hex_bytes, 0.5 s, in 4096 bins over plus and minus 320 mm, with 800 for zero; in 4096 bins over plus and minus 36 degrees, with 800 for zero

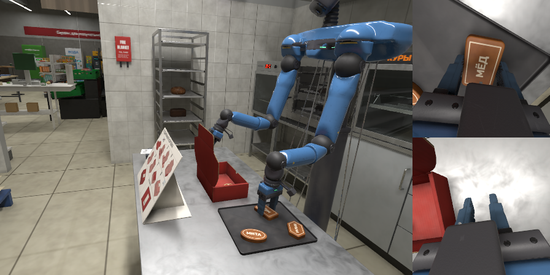R 23 476 1304, -46 87 -15, -30 0 95, 28. L 274 572 865, -4 100 6, 85 0 52, 57. Base. Camera 1398, 1 30 95, 100 -4 0

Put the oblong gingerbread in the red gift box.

800800800800800800B2C89A7F85FC82D80356974D800800800
